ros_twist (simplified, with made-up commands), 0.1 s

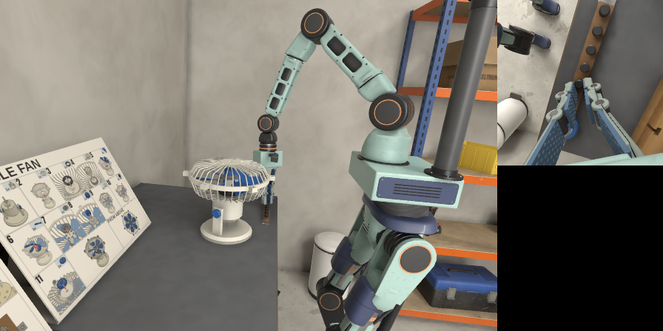R 373 -134 38, -7 9 -99, 83 56 -1, 13. Base. Camera 369 941 449, 7 -96 -26, -99 -10 7

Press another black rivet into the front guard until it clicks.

twist: {linear: {x: 0.000, y: 0.000, z: 0.000}, angular: {x: 0.00, y: 0.00, z: 0.00}}
gripper: {position: 0.000}
cmd_vel: {linear: {x: 0.000, y: 0.000}, angular: {z: 0.00}}
